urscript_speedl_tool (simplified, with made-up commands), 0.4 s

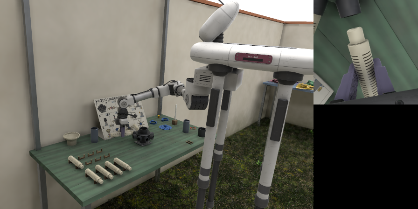R -193 660 1499, 0 100 -1, 39 0 -92, 26. Base. Camera 744, 2 28 96, 100 -6 0

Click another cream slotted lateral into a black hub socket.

speedl(in_tool([0.028, -0.004, 0.061, 0.00, 0.01, -0.02]), a=5)
rq_move(218)
set_base([0.000, 0.000, 0.000])
